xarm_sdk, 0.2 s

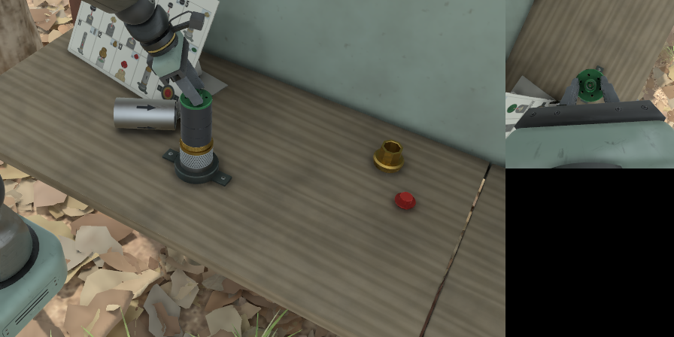R 490 -137 220, 25 -43 -87, -86 -51 0, 40. Base. Camera -305 -671 967, 63 31 -71, 50 -87 6
arm.set_servo_cartesian([489.9, -137.4, 219.8, -179.9, -29.9, -59.7])
arm.set_gripper_position(312)
base.move(0.0, 0.0, 0.0)

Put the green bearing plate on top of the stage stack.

arm.set_servo_cartesian([488.1, -131.5, 234.7, -179.8, -29.6, -59.8])
